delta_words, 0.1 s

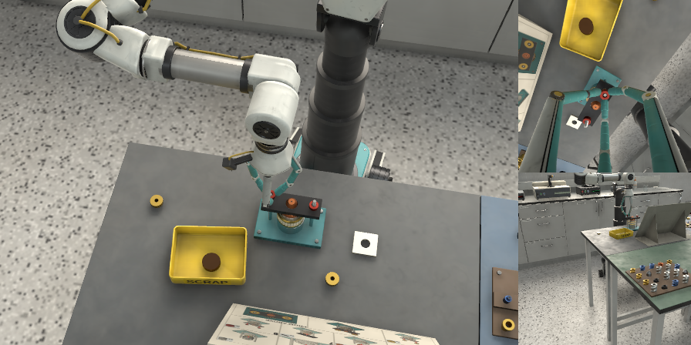R 14 1147 590, 0 100 -1, 18 0 98, 16, tips 0 -14 199, 13 7 199, -11 7 199. Base. Camera 2065, -1 87 49, 100 1 0

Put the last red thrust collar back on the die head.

R down 11 away 1 close 16t500506498i491494497m506497498 B500500500
